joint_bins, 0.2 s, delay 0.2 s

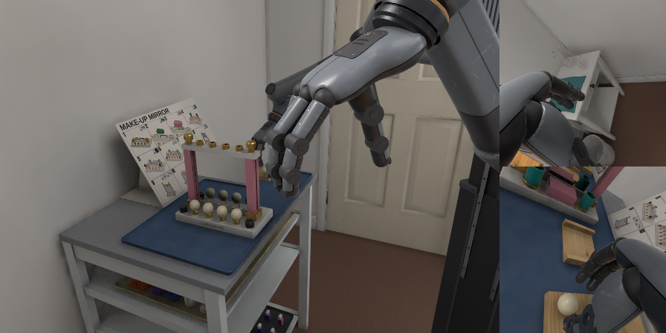R joints -25 52 14 62 106 -51 -83, 245 -652 858, 0 -1 -100, 95 30 -1, 42, tips 17 18 124, 26 76 124, 6 76 125, -13 40 66. L joints 5 1 -12 140 -7 -109 10, 452 203 1199, 0 0 -100, -100 0 0, 96, tips 17 13 122, 29 -106 123, 6 -107 125, -18 -107 121. Torso joints 867. Camera 627 521 1346, -24 -89 -38, -96 28 -4

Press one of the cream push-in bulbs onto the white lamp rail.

139 124 127 112 127 125 118 89 128 134 128 128 124 128 128 124 128 128 128 128 128 128 128 128 128 128 128 255 128 128 128 128 128 128 128 128 128 128 128 128 128
